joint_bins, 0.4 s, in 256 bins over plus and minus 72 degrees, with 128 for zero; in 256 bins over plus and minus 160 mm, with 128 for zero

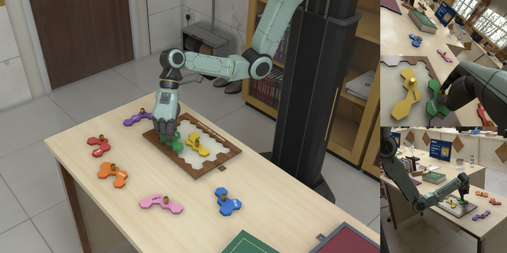R joints 16 14 98 30 -87 -48, 616 -31 57, 2 2 -100, 79 61 2, 2, tips 20 40 148, 21 70 150, 9 54 75, -14 52 67. Torso joints 665. Camera 1253 882 940, -49 -62 -60, -78 63 -1

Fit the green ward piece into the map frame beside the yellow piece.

129 128 128 128 128 126 1 128 128 128 128 128 128 128 128 128 128 128 128 128
